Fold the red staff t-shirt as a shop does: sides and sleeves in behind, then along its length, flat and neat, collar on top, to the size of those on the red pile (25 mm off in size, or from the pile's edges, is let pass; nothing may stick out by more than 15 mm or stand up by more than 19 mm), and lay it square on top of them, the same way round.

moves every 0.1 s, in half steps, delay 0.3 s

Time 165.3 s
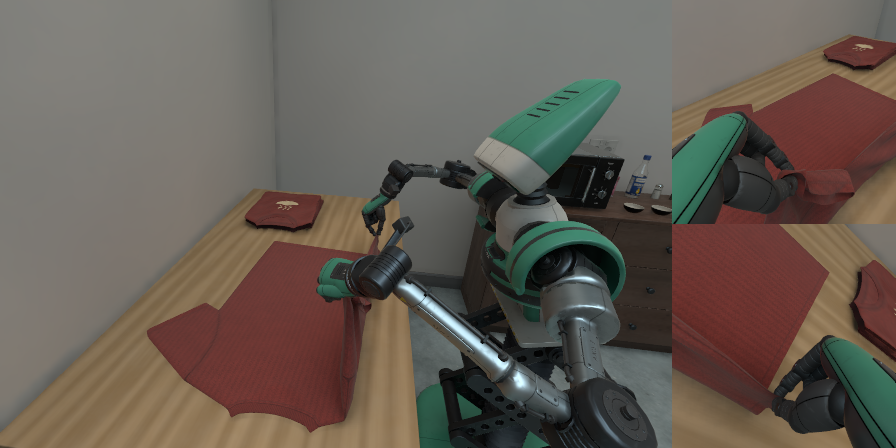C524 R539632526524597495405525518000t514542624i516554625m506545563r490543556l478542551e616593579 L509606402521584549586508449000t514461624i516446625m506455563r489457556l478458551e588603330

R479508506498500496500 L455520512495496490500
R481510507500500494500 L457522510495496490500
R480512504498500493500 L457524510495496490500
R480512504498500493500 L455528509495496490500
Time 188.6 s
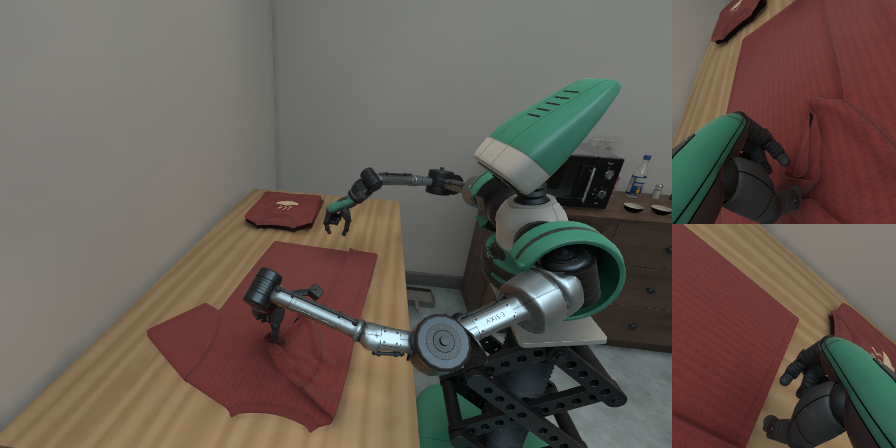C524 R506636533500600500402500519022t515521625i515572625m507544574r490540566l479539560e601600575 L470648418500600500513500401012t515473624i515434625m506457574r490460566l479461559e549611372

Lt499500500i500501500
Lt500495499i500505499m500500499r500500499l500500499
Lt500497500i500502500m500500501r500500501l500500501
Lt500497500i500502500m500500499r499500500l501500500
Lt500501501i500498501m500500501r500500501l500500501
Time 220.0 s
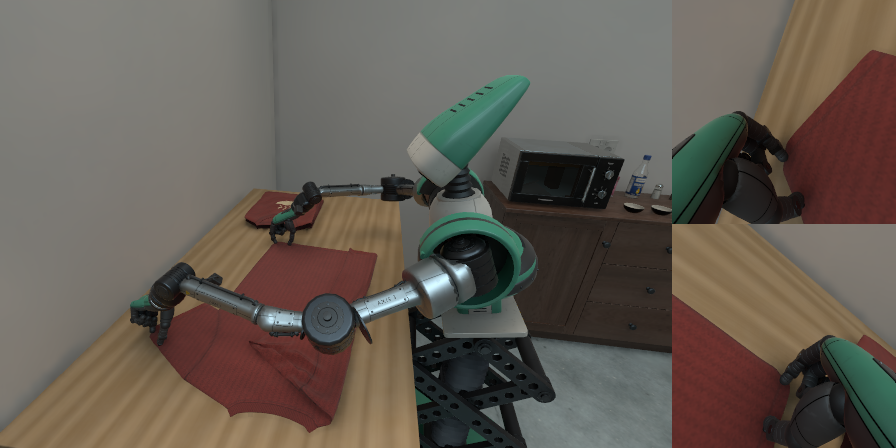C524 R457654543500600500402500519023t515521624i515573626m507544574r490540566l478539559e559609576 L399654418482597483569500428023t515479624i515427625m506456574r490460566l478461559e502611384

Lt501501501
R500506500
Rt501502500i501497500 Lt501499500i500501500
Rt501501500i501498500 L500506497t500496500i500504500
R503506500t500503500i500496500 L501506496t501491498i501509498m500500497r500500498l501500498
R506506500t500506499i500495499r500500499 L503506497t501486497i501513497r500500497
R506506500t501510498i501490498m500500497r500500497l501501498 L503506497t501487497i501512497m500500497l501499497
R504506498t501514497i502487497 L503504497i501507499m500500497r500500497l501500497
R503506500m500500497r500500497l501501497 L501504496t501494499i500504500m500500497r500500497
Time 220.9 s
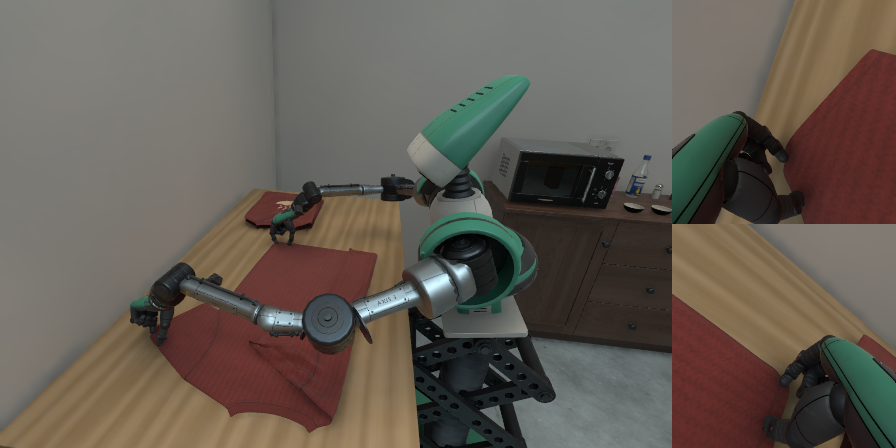C524 R458654543500600500402500519021t515522625i515571626m507544574r490540566l478539559e559609576 L399654418482597483569500428019t515477624i515430625m506456573r490460565l479461559e502611383

R504506498t501509498i501493498m500500497r500500497 L501504496i500504500m500500497l500500498
R506504500t500506499i500495499m500500497r500500497l500500498 L504504495t501496500m500500497r500500497l500500498
Rt500505499m500500497r500500497l500500498 L504506495t501495499i501505499m500500497l500500498
R503504500t500504499m500500497r500500497l500500498 L504506495m500500497r500499497l500499498
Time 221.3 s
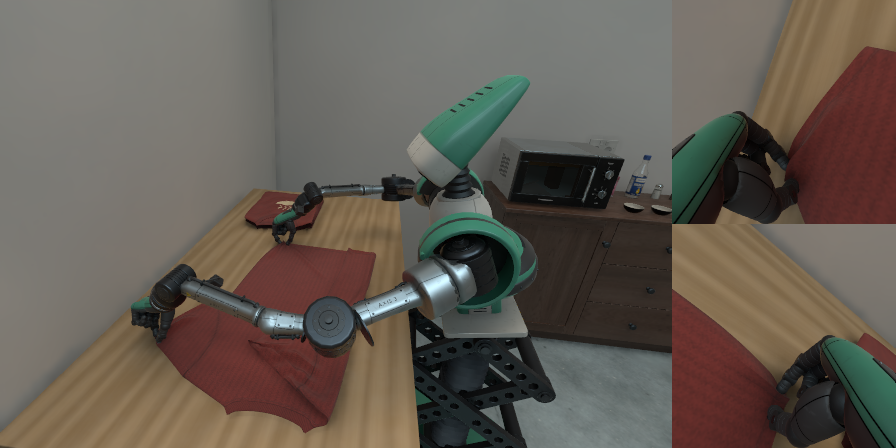C524 R459654543500600500402500519003t516533622i517559623m507544571r490540563l479540557e559609576 L399655417482597483569500428002t515465622i517441623m506456569r491460561l480461555e502611382

R504506498t501505499i501496499m500500497l500501498 L504506495t500496499i500504499m500500497l500499498
R506506500i501496499m500500497r500501497l500501498 L504506495m500499498r499499498
R506506500m500500497l500501498 L502506494i500504500r499499499l500499499
R506506500501500498500t500504499i500495499l500501498 L502506494t500496499m500499499
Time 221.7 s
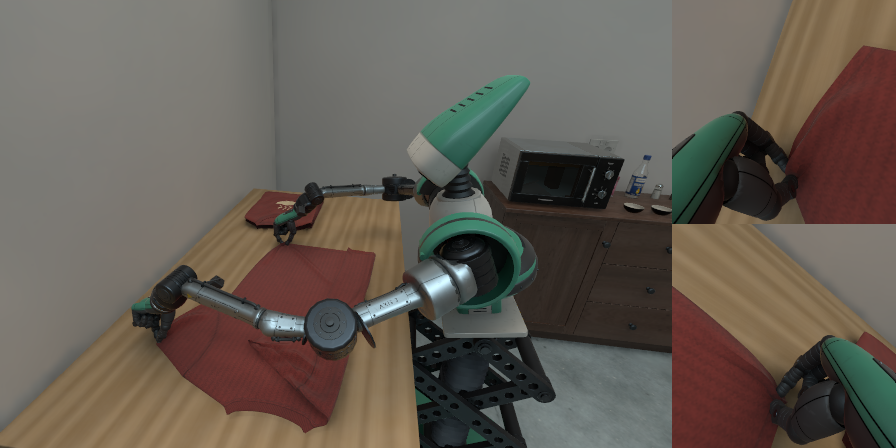C524 R459655543500600500402500519000t515538622i516556623m507544567r490540560l479540554e560609577 L400655416482597483569500428000t516461621i517444622m506456565r491460559l479460553e503612381

R506506500m500501498r500501499 L502508494i501505499r500499499l500499499
R506506500l500501499 L504508493t501495499i501505498r500498499
R506508500t501505499i501494498r499501499 L504508493i501506498
R506508500r499501499 L505508494
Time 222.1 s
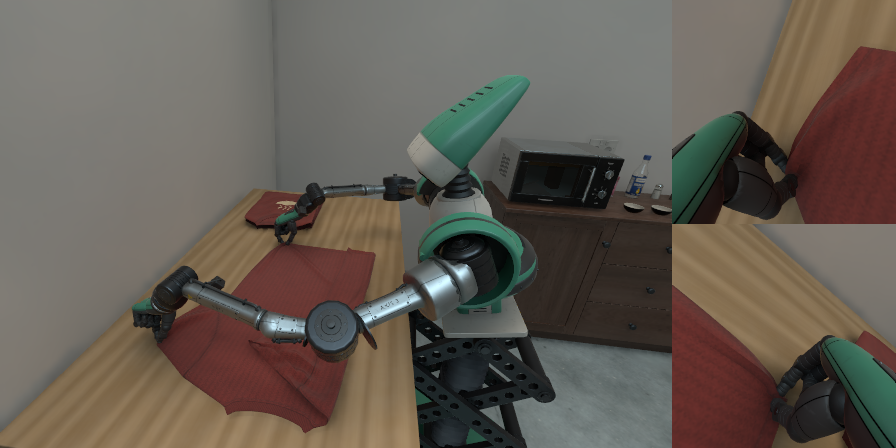C524 R460655543499600500402499519000t516540622i517556623m507544564r490541557l478541552e561609577 L401655416482597484569501428000t516461621i516445623m506456563r490459557l479459551e503612380

R507508498 L504508495
Rt501505499i501493498r500501499 L502508494t500495499
R504508498 L502508494
Rr500501500
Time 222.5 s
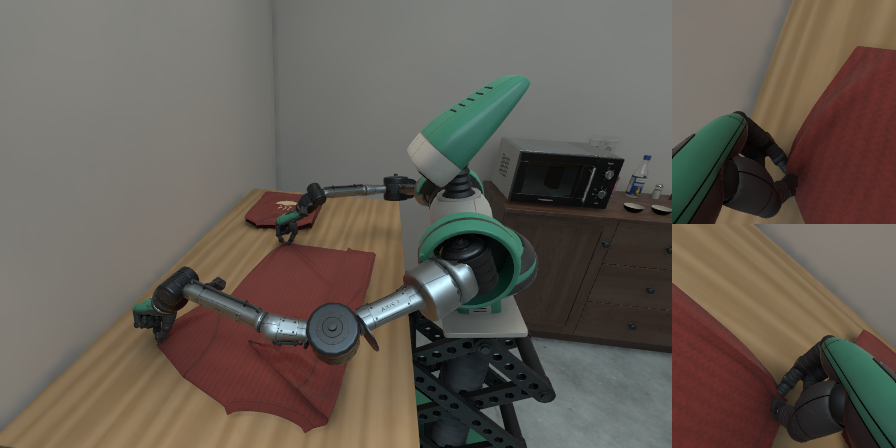C524 R461655543499600501402499519000t515540622i516556623m507545563r490542556l478542551e561609577 L401655415482597484569501428000t516460622i516444623m506455562r490457556l478458551e504613379

Lt501494498i501507498
Rt501506498i501492498
hold
L500508497
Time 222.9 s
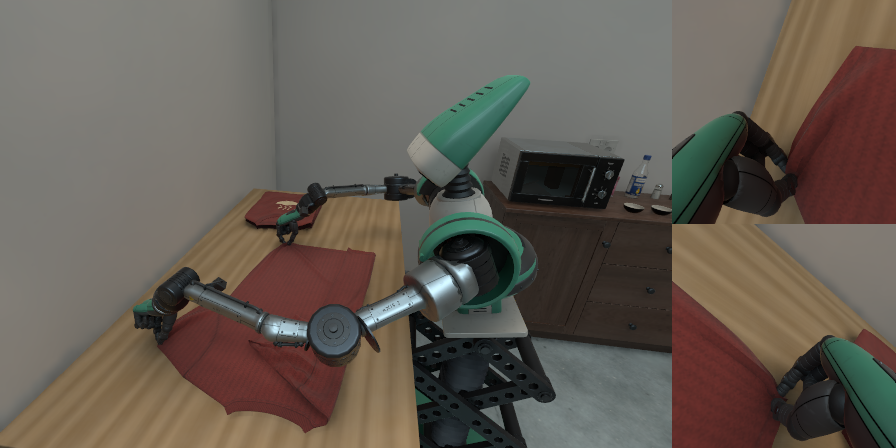C524 R462654543499600500402499519000t515540622i516556624m507545563r490543556l478542551e562609578 L402655415482597484569501428000t516460622i516444624m506455562r490457556l478458551e504613378

R503508500i501492497
Rt501507498
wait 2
R500504500 L501502498
R500500500 L501496498
R500494500 L501490498498500499500
R502488501i501491497 L500482500i501508497
R502484501 L500478503
R500482500 L502476504
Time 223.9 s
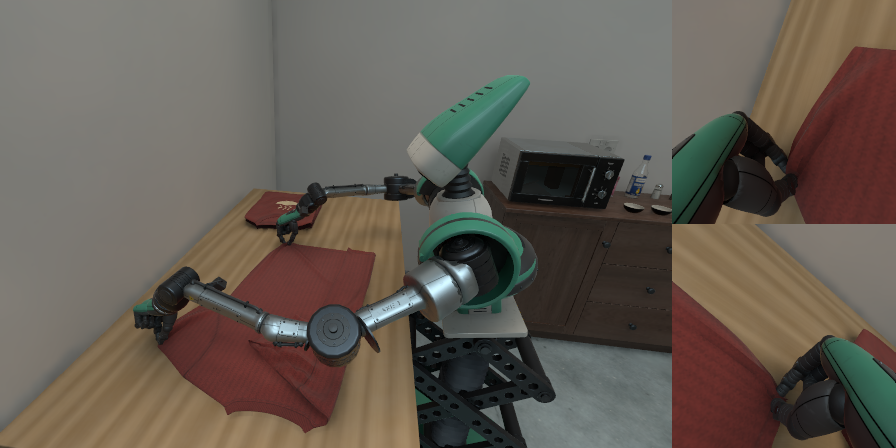C524 R462654542500600501402500519000t515540623i516556624m507545563r490543556l478542551e562609578 L402654415482597483569500428000t516460622i516444624m506455562r490457556l478458551e504613378

R500484500500502500500 L502480504498500499500
R500484500 L502482501
R500488500 L502484501
R500490500498500499500 L500484500
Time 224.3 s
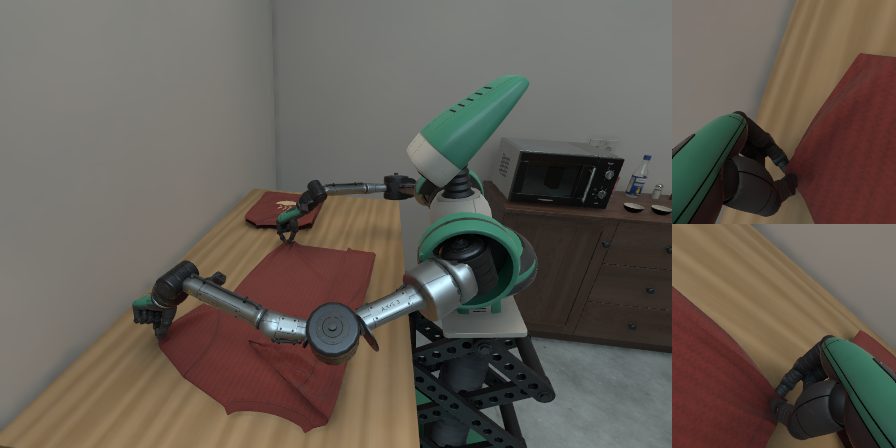C524 R462652543500600501402500519000t515540623i516555624m507545563r490543556l478542551e562608578 L402651415483597483569500428000t516460622i516445624m506455562r490457556l478458551e504611378

R500494500
hold
hold
hold
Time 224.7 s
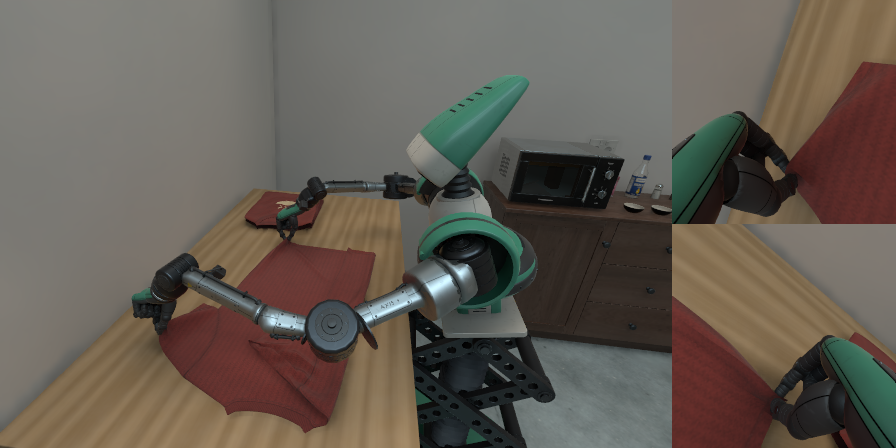C524 R462649543500600500402500520000t515540623i516555624m507545563r490543556l478542551e561607578 L402647415483597482569499428000t516460622i516445624m506455562r490457556l478458551e503610378

hold
R503498500 L506492500500498500500
R504496498500500503500 L511482499502494501500
R506494500 L514474496502492501500
R506494500500500503500 L517474496503490500500
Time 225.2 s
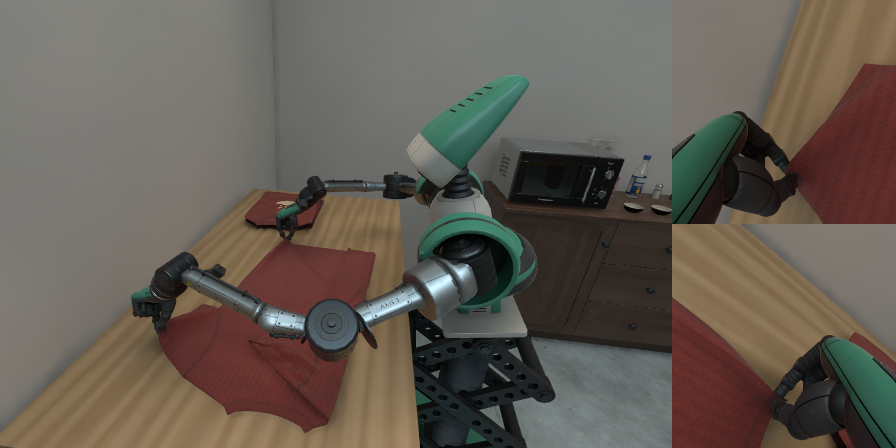C524 R462649543501600500402501520000t515540623i516555624m507545563r490543556l478542551e561607578 L402647416483597483569499428000t516460622i516445624m506455562r490457556l478458551e503610378

R506494500 L518472495504490501500
R507496498500500503500 L521470494504490501500
R507494498 L524468494503488500500
R508494499502500504500 L527468494503486500500
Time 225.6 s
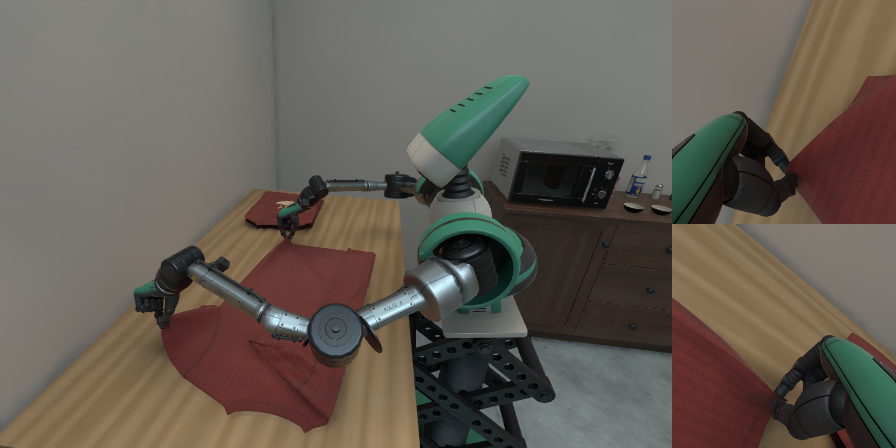C524 R463648543499600500402499520000t515540623i516555624m507545563r490543556l478542551e562607578 L405642415484597483574501432000t516460622i516445624m506455562r490457556l478458551e505610375

R508492499 L527468494504486501500
R510492498500500503500 L529468491504486501500
R510492498500500503500 L532468494504486501500
R510492498502500504500 L533468492504486501500
